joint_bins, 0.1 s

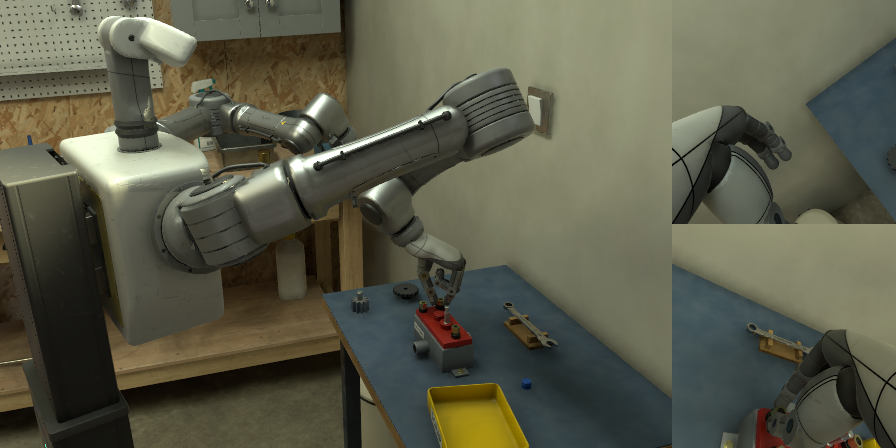R joints 104 51 -110 118 -114 80 -47, 534 -183 83, 0 0 -100, 77 -64 0, 0, tips 17 39 134, 17 61 136, 7 49 67, -11 47 60. L joints 73 62 -67 129 55 -74 70, 605 127 182, 0 0 -100, -95 31 0, 67, tips 12 -9 134, 26 -92 136, 6 -93 136, -11 -44 71. Torso joints 704. Base. Camera -232 -1016 692, 50 78 -37, 83 -55 -4

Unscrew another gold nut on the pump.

128 128 128 128 129 128 126 0 127 120 130 126 137 130 128 128 128 128 128 128 128 128 128 128 128 128 128 164 128 128 128 128 128 128 128 128 128 128 128 128 128 128 128 128
